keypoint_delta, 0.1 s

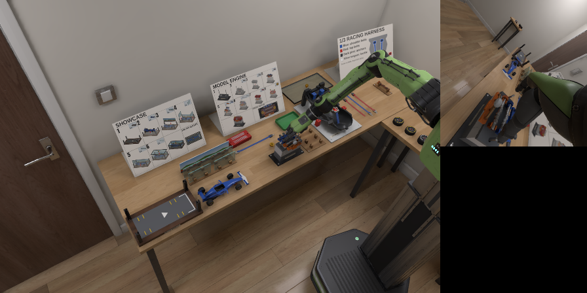R 355 1284 1134, -20 96 21, -84 -6 -55, 68, tips 15 -9 124, 15 103 125, 6 44 74, -10 40 66. Base. Camera 1447, 0 77 64, 100 0 0

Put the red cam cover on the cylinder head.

R496496495496498504497498502t500500500i500501500m500500499r500500499
